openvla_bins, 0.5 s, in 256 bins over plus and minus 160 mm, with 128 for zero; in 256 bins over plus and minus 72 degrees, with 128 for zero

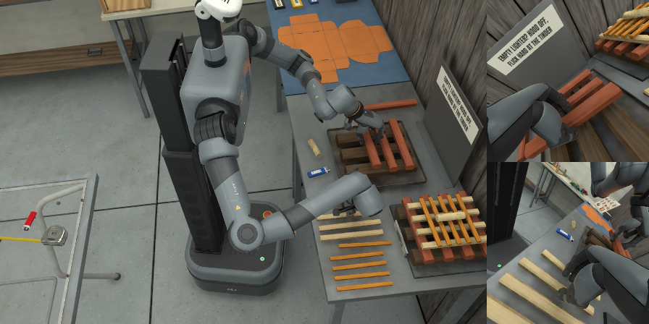R 340 154 1433, 9 63 77, -8 -77 63, 22, tips 17 27 124, 25 66 124, 6 66 125, -13 40 67. L 434 -75 1523, 9 64 76, -99 11 3, 23, tips 17 -27 123, 25 -66 125, 6 -66 125, -14 -42 56. Base. Camera 2100, -9 -63 -77

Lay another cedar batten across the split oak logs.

128 128 128 128 128 128 59 128 128 128 128 128 128 128 128 128 128 128 128 129 139 142 128 128 128 22 128 128 128 128 128 128 128 128 128 128 128 128 128 128 128
